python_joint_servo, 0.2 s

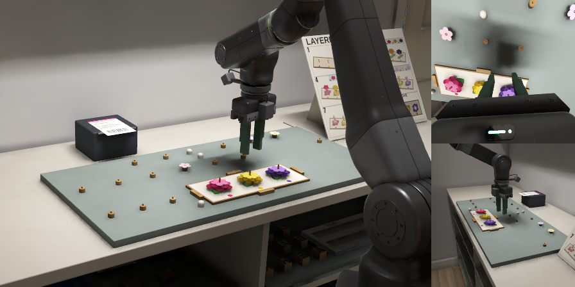R joints 43 43 74 0 63 -19, 420 -428 74, 0 1 -100, -40 -91 0, 38. Torso joints 377. Base. Camera 119 992 597, 25 -91 -34, -96 -28 5
arm.servo_j([0.756, 0.750, 1.289, 0.002, 1.108, -0.339])
arm.gripper.move(0.038)
torso.move(0.377)
base.move(0.000, 0.000, 0.000)

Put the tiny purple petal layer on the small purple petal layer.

arm.servo_j([0.802, 0.839, 1.121, -0.003, 1.180, -0.323])
